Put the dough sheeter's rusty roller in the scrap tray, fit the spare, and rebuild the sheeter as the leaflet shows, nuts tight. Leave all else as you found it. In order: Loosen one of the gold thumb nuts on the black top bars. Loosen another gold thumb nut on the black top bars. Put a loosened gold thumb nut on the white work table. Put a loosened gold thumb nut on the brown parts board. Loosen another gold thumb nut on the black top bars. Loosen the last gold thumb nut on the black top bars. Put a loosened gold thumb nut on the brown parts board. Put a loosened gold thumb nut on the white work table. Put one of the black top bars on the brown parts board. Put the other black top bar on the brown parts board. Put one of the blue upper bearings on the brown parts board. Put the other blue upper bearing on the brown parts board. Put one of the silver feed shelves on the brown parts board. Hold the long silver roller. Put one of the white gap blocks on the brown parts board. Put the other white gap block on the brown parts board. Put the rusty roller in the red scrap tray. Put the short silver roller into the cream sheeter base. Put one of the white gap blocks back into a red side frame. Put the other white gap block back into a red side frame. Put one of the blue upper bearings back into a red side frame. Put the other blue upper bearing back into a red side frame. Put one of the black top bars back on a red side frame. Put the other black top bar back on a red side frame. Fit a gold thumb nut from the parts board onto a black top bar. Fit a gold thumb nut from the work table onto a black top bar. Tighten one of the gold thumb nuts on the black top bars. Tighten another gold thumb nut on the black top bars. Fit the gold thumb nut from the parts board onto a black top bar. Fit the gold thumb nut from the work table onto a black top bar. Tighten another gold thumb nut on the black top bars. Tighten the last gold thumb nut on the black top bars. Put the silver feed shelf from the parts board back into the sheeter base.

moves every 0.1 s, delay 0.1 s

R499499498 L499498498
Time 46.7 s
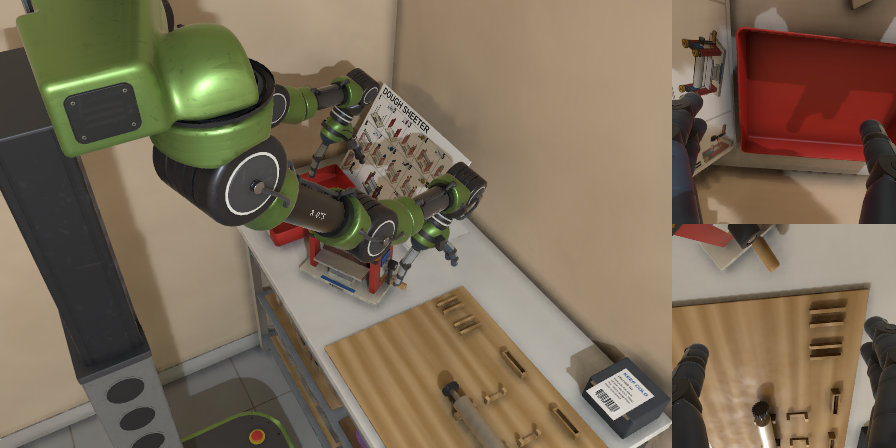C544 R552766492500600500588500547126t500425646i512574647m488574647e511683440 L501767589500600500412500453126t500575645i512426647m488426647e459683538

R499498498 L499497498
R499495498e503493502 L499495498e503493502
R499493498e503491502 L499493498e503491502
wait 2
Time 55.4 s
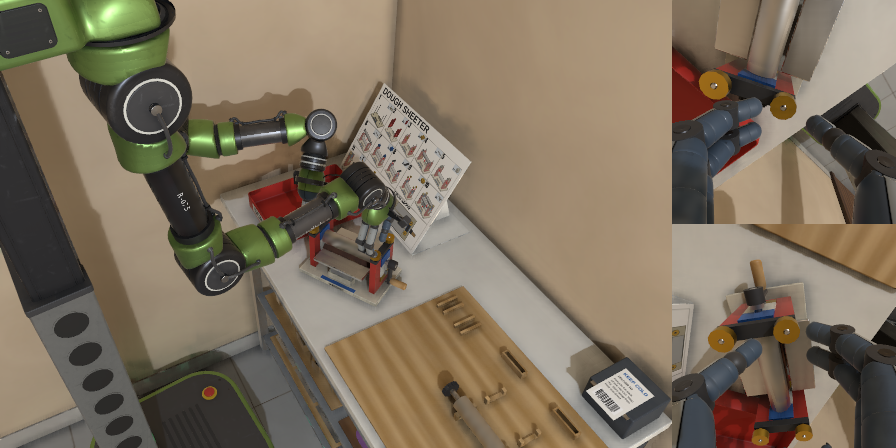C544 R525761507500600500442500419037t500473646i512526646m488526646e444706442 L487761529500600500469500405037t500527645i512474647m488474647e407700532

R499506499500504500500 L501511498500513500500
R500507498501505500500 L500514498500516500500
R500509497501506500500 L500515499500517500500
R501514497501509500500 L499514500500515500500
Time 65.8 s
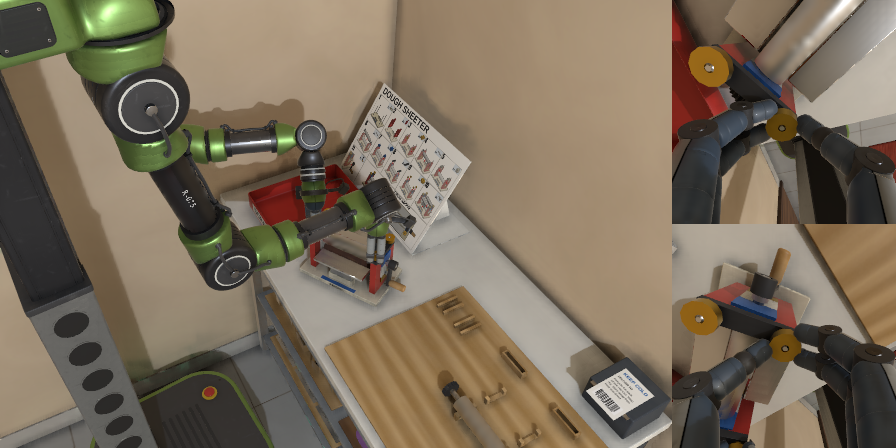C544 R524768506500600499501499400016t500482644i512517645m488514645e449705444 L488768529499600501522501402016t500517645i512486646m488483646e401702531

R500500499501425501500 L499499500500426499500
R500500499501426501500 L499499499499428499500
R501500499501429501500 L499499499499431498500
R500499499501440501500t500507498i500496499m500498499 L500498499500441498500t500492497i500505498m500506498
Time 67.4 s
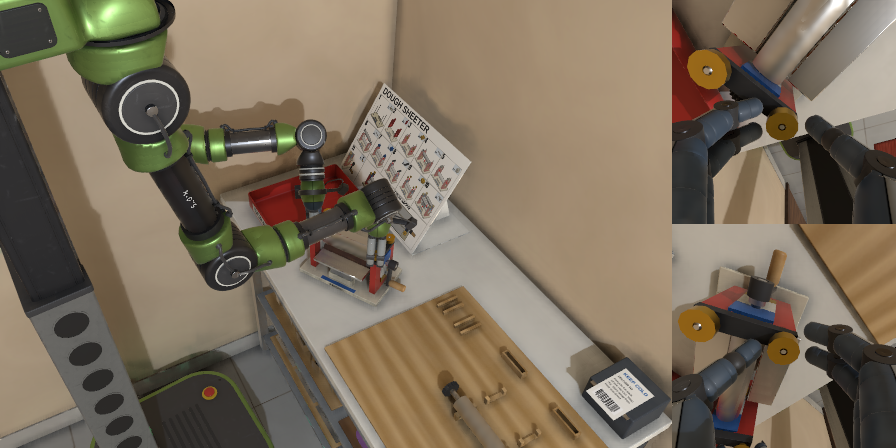C544 R525768506499600499477498403034t500473645i512524647m488524646e449705444 L488768528501600501496501400033t500526645i512475646m488476646e401702531

R500498501501550498500t500504500i500495500m500495500 L498498500499551501500t500498500i500503500m500503500
R499499501501530498500t500499500i500495500m500495500 L498499499t500497500i500504500m500504500
R499500501501512499500i500495500m500495500 L498500499500512501500t500497501i500504501m500503501
R499500500500502499500t500504499i500498499m500499499 L499500499500502501500t500497500i500504500m500504500
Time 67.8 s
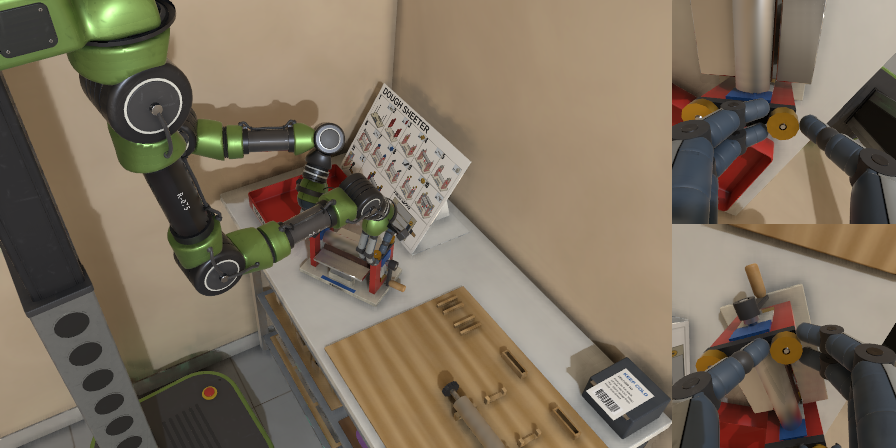C544 R525768506500600500431500427023t500479645i512518647m488519647e444706442 L487768528500600500446500416023t500521645i512480646m488480646e412698532

R499500500500485500500t500510497i500496498m500496498 L500500500501485500500i500501500m500501500
R499500500500466500500t500515495i500492497m500492497 L500500500500466500500t500495498i500504498m500504498
R498499500500448500500t500515495i500491497m500490497 L499500500500448500500t500490496i500508497m500509497
R498499500500437500500t500514495i500491497m500490497 L499499500500437500500t500487495i500510496m500511496
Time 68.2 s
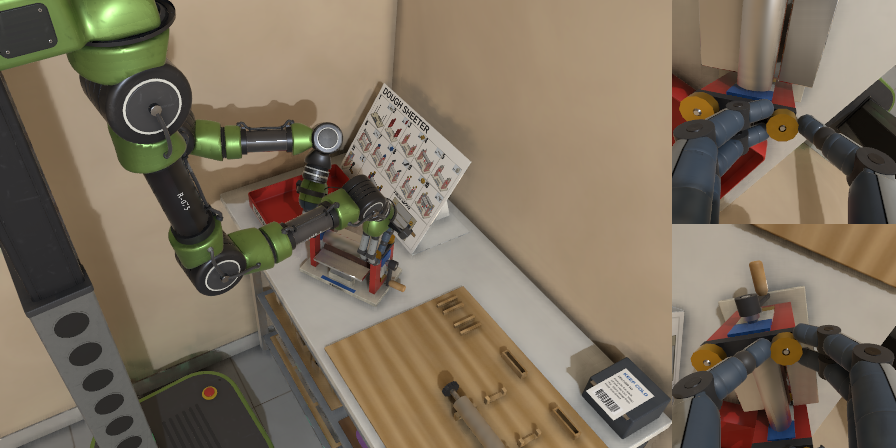C544 R525768506500600499446499416017t500482645i512515646m488517646e444706442 L488768529500600500464500407019t500519645i512484646m488482646e410698532

R498499500501430500500 L499499499500431500500
R498499500501427500500 L499498499500428499500i500507498m500511497
R498499499502426501500 L499498499500426499500t500488496
R498499499501426501500 L499499499500426499500
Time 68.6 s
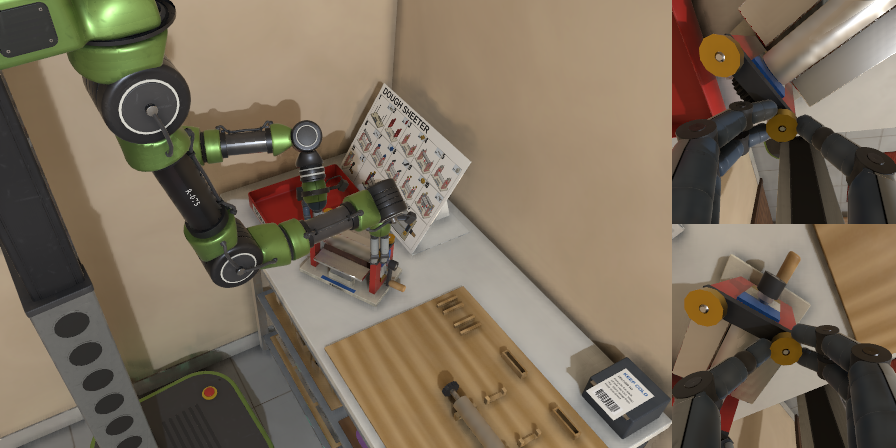C544 R525768506501600499519499402016t500482645i512515645m488516646e452704445 L488768529499600501537501407016t500518644i512486645m488482646e399703531

R498498498501427501500 L499499499500427498500
R498498498500428501500 L499499499500430498500
R498498498500437502500t500509497i500495498m500494498 L499498499500438497500t500492497i500505498m500508497
R499498498500457502500t500502500i500499500m500499500 L500498498500458498500t500498500i500501500m500502500
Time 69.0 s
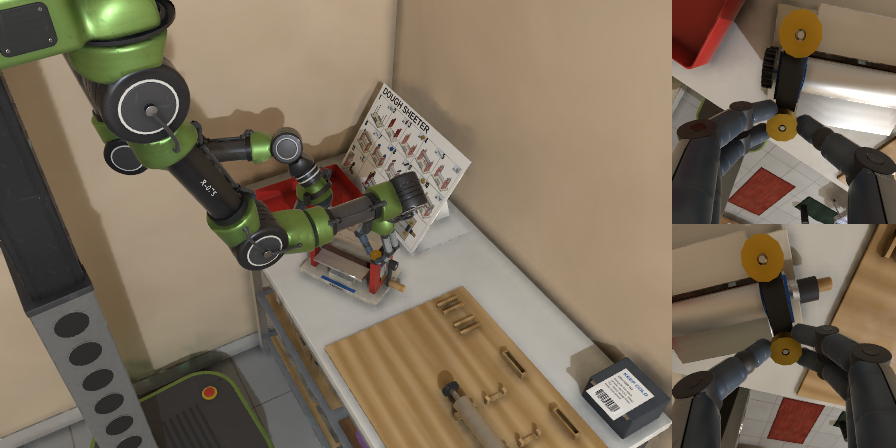C544 R525768506502600500583499445016t500482645i512514645m488516646e463700452 L488768529498600500593502462016t500518644i512486645m488482646e387705528

R499498498500484502500t500499500i500501500m500501500 L500498498500484498500t500501500i500499500m500499500
R499498498500515501500t500498500i500502500m500502500 L500498497500516499500t500502500i500498500m500498500
R499499499500540500500t500497500i500504500m500504500 L499499497500541499500t500504500i500497500m500497500
R499499499500557500500t500495500i500507500m500506500 L499499498500558500500t500506500i500493500m500494500
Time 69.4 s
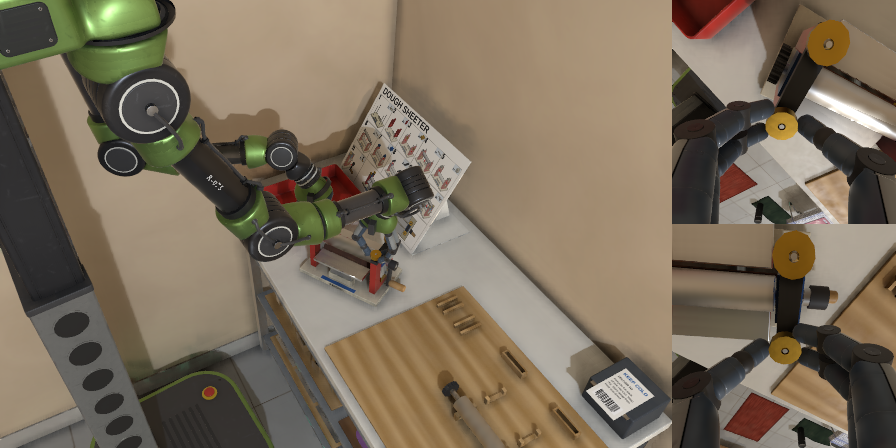C544 R525768506500600500590500457021t500479645i512516646m488518646e468697455 L488768529499600500597501476021t500520645i512483646m488480647e385706527

R499499499500567500500t500493500i500510500m500507500 L499499499500567499500t500508500i500491500m500494500
R500499500500571500500i500508501 L500499499499571499500t500505501
R499499501501573500500t500497500m500504501 L500499499499573499500
R499499501501574500500 L500498500499574499500
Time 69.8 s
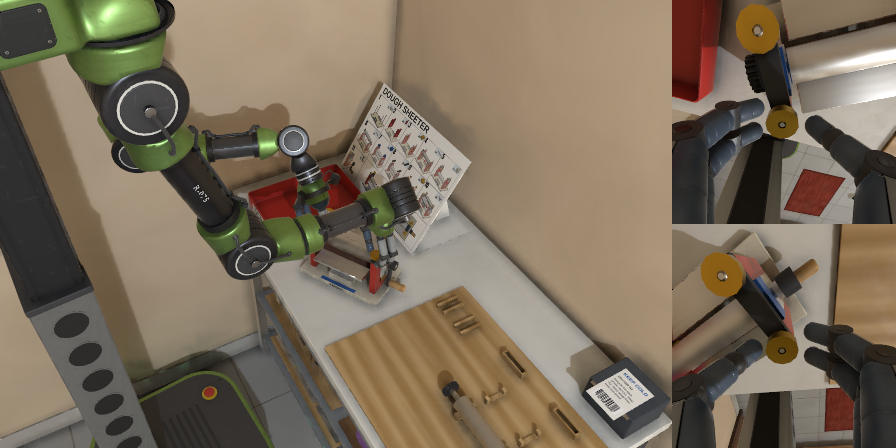C544 R525768505500600499539499408036t500473645i512526646m488525646e458702448 L487768528499600501557501418035t500527645i512475646m488474647e391705529

R499499500501573499500t500503500i500497500m500498500 L500498500499574500500t500497500i500502501m500504500
R499498500501571499500t500511500i500489500m500495500 L499498500499572500500t500490500i500510501m500505500
R499498500501568498500 L499499500499568501500t500495500m500505500
R500498501502553498500t500505500i500495500m500495500 L498499499499554501500t500495500i500506500m500505500
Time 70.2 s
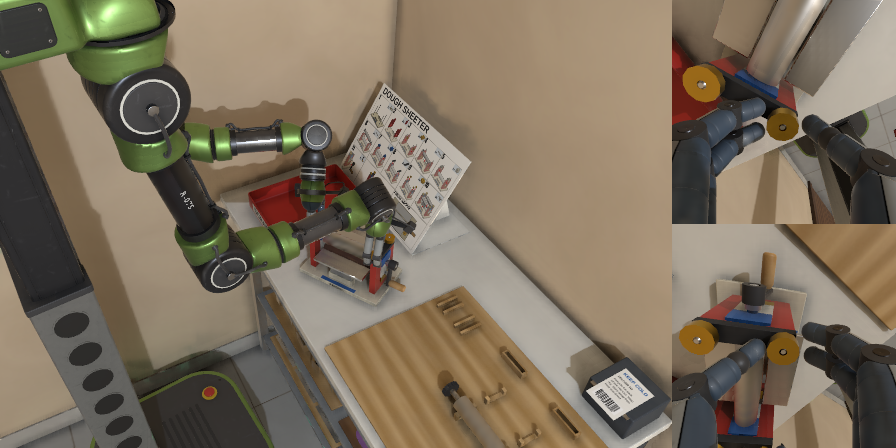C544 R525768505499600499461498408027t500478646i512521647m488523647e447705443 L488768529501600501479501402026t500522646i512478647m488477647e404701532

R500499501501533498500t500499500i500497500m500495500 L498499499499533501500t500499500i500504500m500505500
Rm500495500 Li500502500m500501500
Rt500504499i500497499m500498499 Lt500494498i500505498m500503499
Rt500511497i500494498m500495498 Lt500489496i500509496m500507497
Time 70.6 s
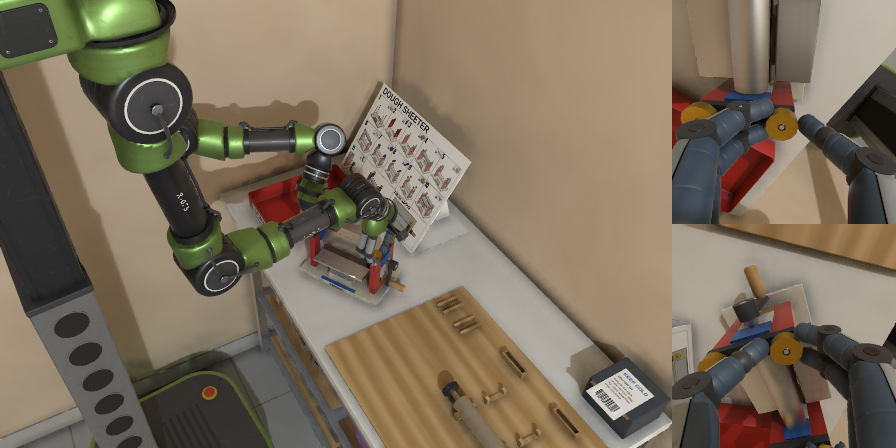C544 R525768506500600500430500429023t500478646i512517647m488519647e443706442 L487768528500600500445500417021t500520646i512483647m488481647e412698532

Rt500516494i500490496m500491496
Rt500515494i500489496m500490496 Li500509497m500508497
R498499500i500488496m500489496 Lt500491497m500507498
hold
hold
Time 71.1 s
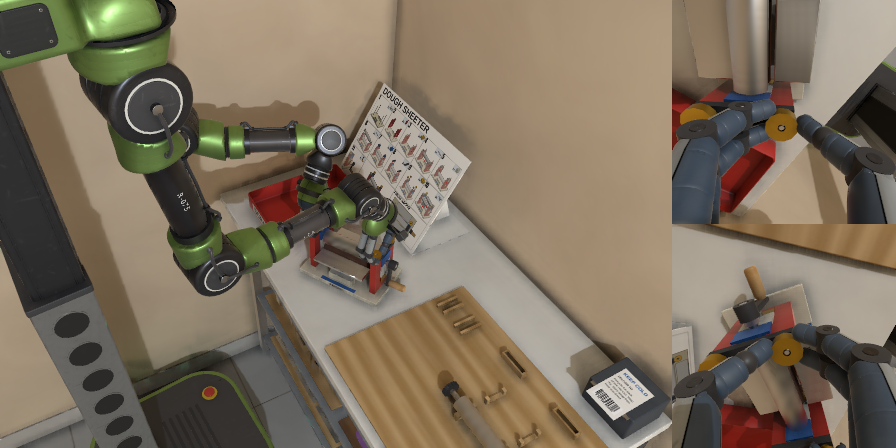C544 R525768506500600500429500429017t500483645i512515646m488518646e443706442 L487768528500600500444500417017t500518645i512485646m488482646e412697532

L499498501
hold
hold
R498499500500480500500 L499498501501480500500
R497499500500460500500 L499498501501460500500t500489496
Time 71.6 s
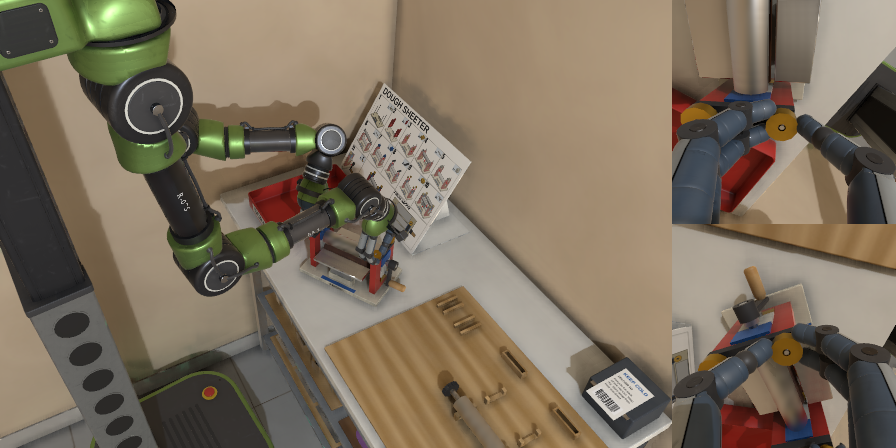C544 R525768506500600500429500429016t500483645i512515646m488518646e443706442 L487768528500600500444500417017t500518645i512485646m488483646e412697532

R497499500500442500500 L499498501500442500500t500488495i500509497m500508497
R497499500501432500500 L499498500500433500500t500486495i500510497m500509497
R497499500501427500500 L499498500499428499500
R497499500501425501500 L499498500500426499500
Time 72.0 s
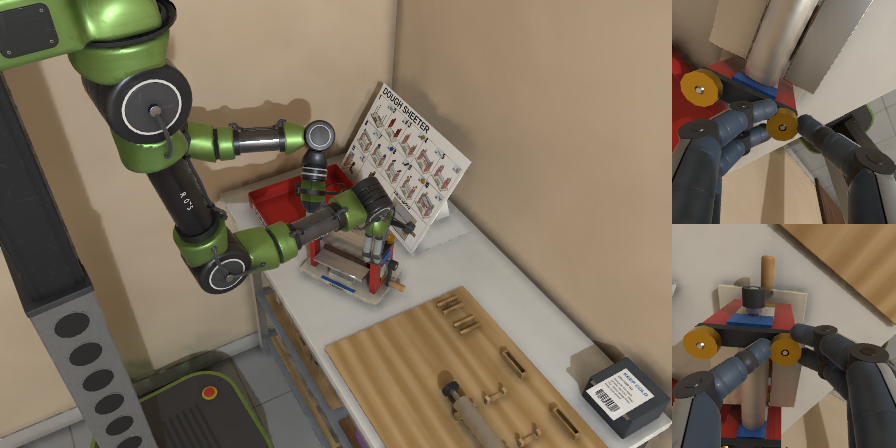C544 R525768506500600499473499404016t500482645i512514646m488517646e447705443 L488768529499600501492501400016t500518645i512486646m488483646e404701532

R497499499501425501500 L499498500500425499500t500486494
R497499499501425502500 L499498500500425499500
R497499498501427502500 L499498500499427498500
R497499498500430502500 L499498500500430498500
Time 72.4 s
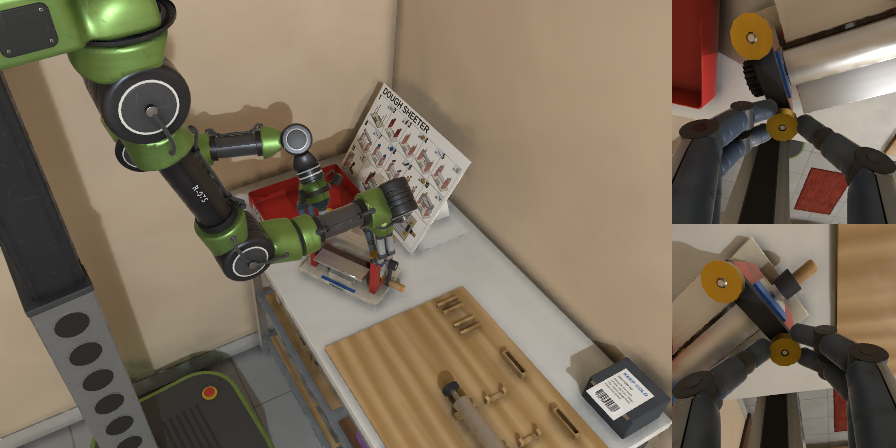C544 R525768506501600499552499415016t500482645i512513646m488517646e459702449 L488768529498600501568502426016t500518645i512486646m488484646e391705529

R497498497500442502500t500508497i500495498m500495498 L499498499500443497500t500492497i500505498m500505498
R498498497500463502500t500501500i500499500m500499500 L500498499500463498500t500499500i500501500m500501500
R498499497500491501500t500499500i500501500m500501500 L500498498500491498500t500501500i500499500m500499500
R498499498500521501500t500498500i500502500m500503500 L499498498500521499500t500503500i500498500m500498500
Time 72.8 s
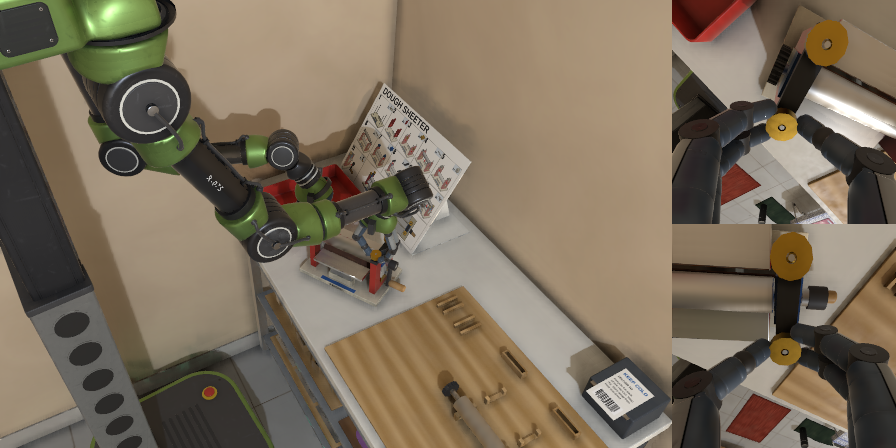C544 R525768506500600500593500464018t500481645i512514646m488517646e468697455 L488768529499600500599501483017t500518645i512485647m488483646e385706527

R498499498500544500500t500497500i500504500m500504500 L499499498500545500500t500504500i500497500m500497500
R499499498500560500500t500493500i500510500m500507500 L499499498500560500500t500508500i500490500m500493500
R500499499500568500500t500493500i500512500 L500499499499568499500t500506500i500489499m500493500
R500499500501572500500t500496500i500508500 L500498499499572499500i500492499
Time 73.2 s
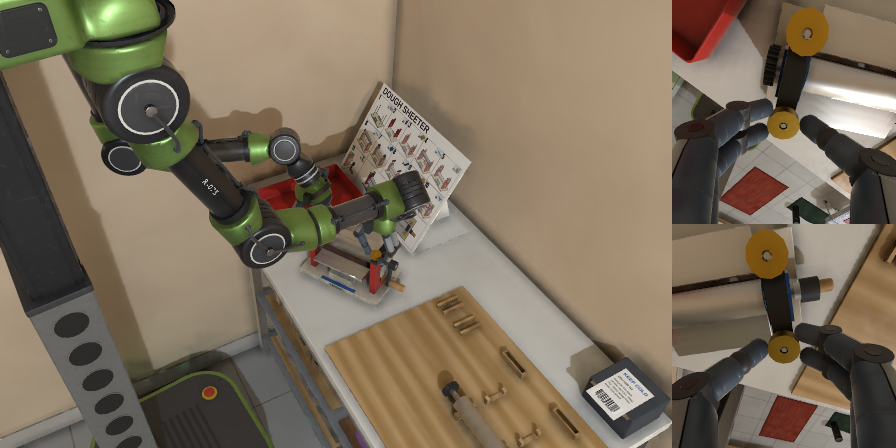C544 R525768506500600499576499435026t500477645i512519646m488522646e463700452 L487768529498600501587502451026t500523645i512481647m488479646e387705528

R499499501501573500500 L500498500498574499500t500501501i500497500
R499499501501574500500 L500498500498574499500
R499499501501573499500t500504500i500495500m500496500 L499499500499574500500t500496500i500504500m500505500
R499498500501570499500t500505500 L499499499499571500500t500492500i500508500m500507500
